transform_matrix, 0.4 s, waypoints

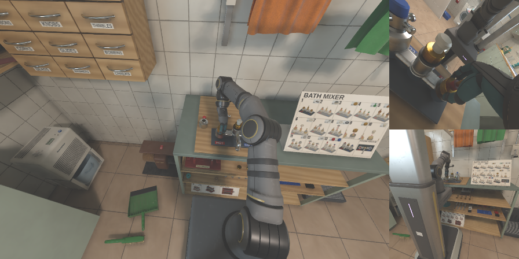R 488 71 851, 0 0 -100, -100 0 0, 34, tips 11 15 104, 19 61 105, 3 61 105. Base. Camera 16 166 1406, 63 6 -77, 9 -100 0
matrix: 0.005 -1.000 0.001 0.488 -1.000 -0.005 -0.001 0.071 0.001 -0.001 -1.000 0.851; gripper: 0.034; thumb: 0.011 0.015 0.104; index: 0.019 0.061 0.105; middle: 0.003 0.061 0.105
base: 0.000 0.000 0.000

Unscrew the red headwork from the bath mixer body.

matrix: -0.233 -0.972 0.001 0.487 -0.972 0.233 -0.003 0.071 0.003 -0.001 -1.000 0.851; gripper: 0.038; thumb: 0.011 0.012 0.105; index: 0.018 0.064 0.105; middle: 0.003 0.063 0.105
